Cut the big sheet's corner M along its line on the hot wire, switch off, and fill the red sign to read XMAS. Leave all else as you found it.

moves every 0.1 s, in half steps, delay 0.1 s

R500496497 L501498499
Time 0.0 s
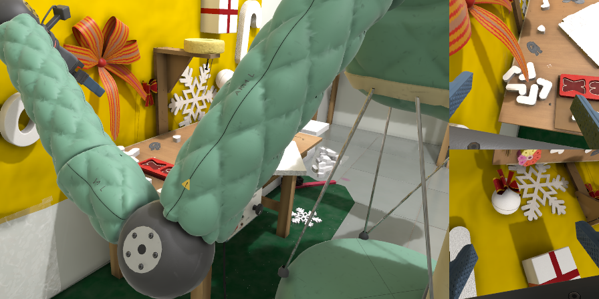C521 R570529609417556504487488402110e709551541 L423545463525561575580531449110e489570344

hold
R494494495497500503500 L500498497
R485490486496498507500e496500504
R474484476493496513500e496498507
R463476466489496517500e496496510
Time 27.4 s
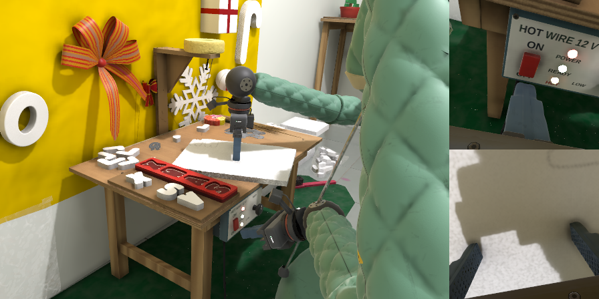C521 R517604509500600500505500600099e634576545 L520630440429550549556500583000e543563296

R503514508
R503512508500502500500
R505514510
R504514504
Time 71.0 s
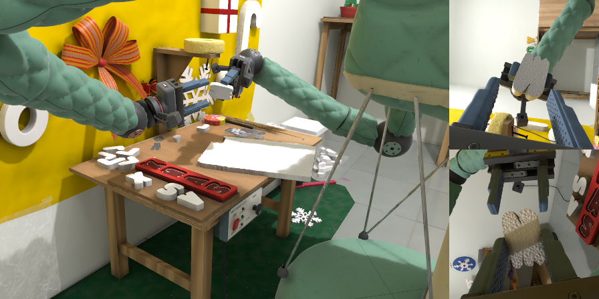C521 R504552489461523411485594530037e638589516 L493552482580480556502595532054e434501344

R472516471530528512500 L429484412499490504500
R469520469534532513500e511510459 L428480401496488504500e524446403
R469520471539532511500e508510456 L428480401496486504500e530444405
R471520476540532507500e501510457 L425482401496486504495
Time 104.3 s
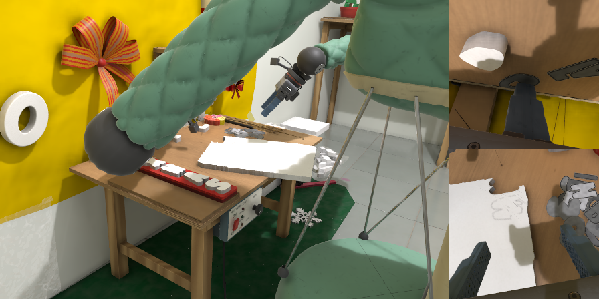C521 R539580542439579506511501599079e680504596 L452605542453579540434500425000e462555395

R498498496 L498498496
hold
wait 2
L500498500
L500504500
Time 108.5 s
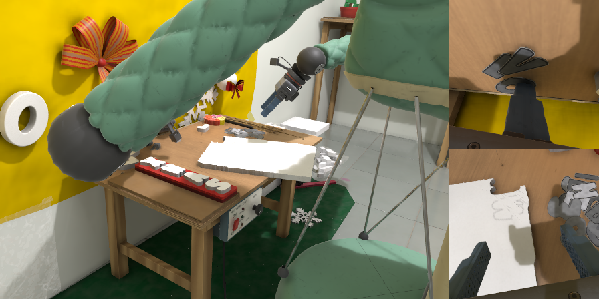C521 R539580542439579506511501599079e679504596 L444606529461579548422500437000e456549378

hold
hold
L507478495
L514458488499500501510
L521440471500502500508
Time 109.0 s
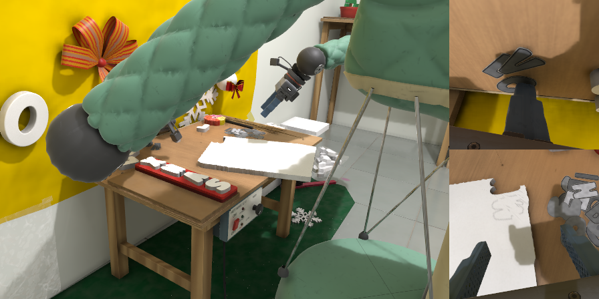C521 R539580542439579506511501599079e679504596 L445604528461579548422500437000e456549377

L529438451500504500515
L537436428501506501500e485474434
L543436409501506501520e485468418
L541438396501506501500e488462407
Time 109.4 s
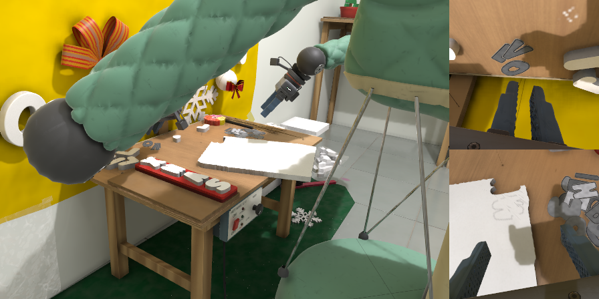C521 R539580542439579506511501599079e679504596 L451591516462578549420499440025e453545367

L535442391500508500511
L522448387501508499500
L508456385501508499510
L491468380501506501500e498426378
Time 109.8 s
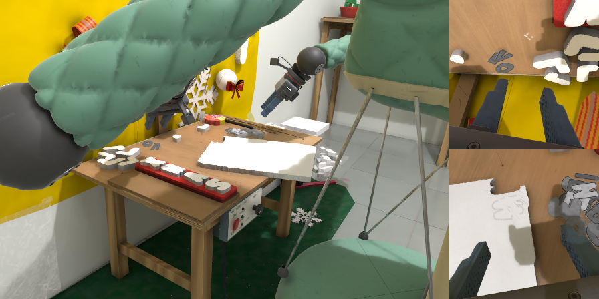C521 R539580542439579506511501599079e679504596 L458580494465578552417500444046e452536346

L480474375501506501510
L470478377500506500500
L467480377500508500509
R501498499 L467480382501508501500
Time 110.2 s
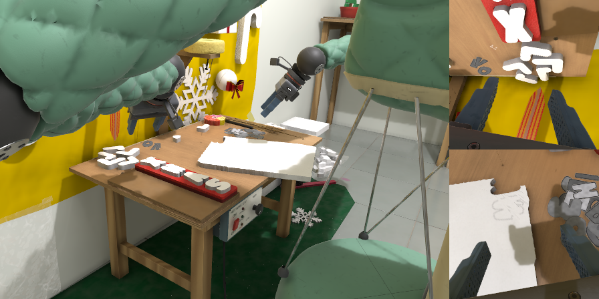C521 R539580542439579506511501599079e679504596 L454575469467577554415500447066e453519319

L467482380501506501510
L468482381500506500500
L469484389500506500504
L475484412
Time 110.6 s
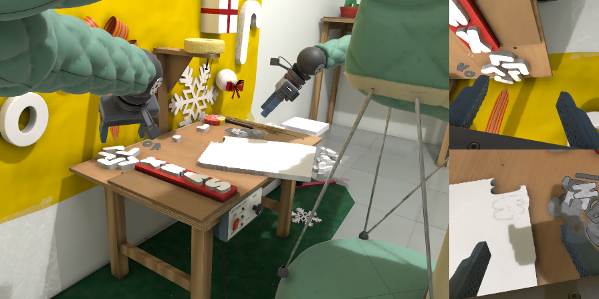C521 R539580542439579506511501599079e679504596 L447572445469577556412499452080e459495296

L483490436500502500500
L492494468500502500500
hold
hold
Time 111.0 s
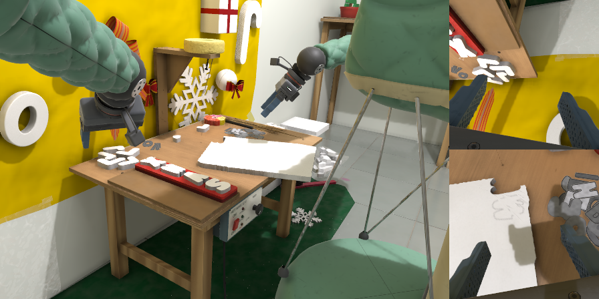C521 R539580542439579506511501599079e679504596 L444570433470577557412500453080e463479286

hold
L501496499
hold
hold
hold
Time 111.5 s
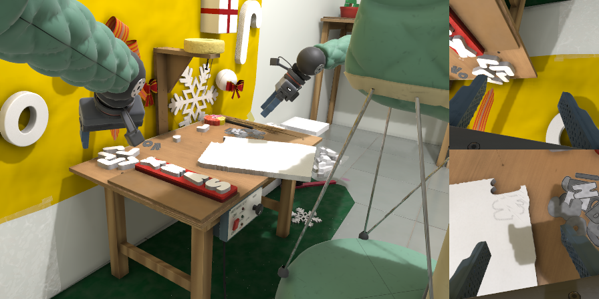C521 R539580542439579506511501599079e679504596 L444570433470577556412500453080e464479286

hold
hold
hold
hold
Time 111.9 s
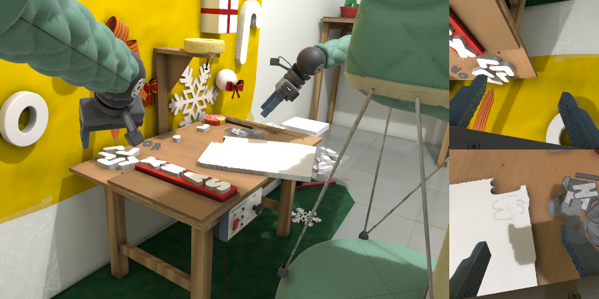C521 R539580542439579506511501599079e679504596 L444570433470577556412500453080e464479286

hold
hold
hold
hold
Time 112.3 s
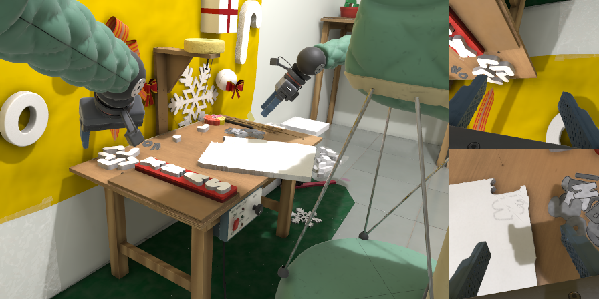C521 R539580542439579506511501599079e679504596 L444570433470577556412500453080e464479286

done
